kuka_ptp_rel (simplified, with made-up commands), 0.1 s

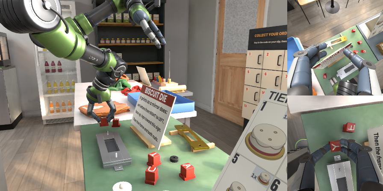R joints -57 17 54 37 -84 36, 279 236 59, 7 33 -94, 99 9 11, 21, tips 0 -18 145, 12 20 146, -12 20 146. L joints 9 -3 125 54 -108 70, 494 159 352, 52 -22 -83, -39 -92 0, 42, tips 0 30 146, 12 -29 147, -12 -29 147. Torso joints 803. Base. Camera 344 -605 328, 12 97 -21, 99 -12 -2

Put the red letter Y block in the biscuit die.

R: PTP_REL {A1 0.55, A2 0.35, A3 -0.11, A4 -1.20, A5 -2.55, A6 -3.32}
R: GRIP(6.3)
L: GRIP(42.5)
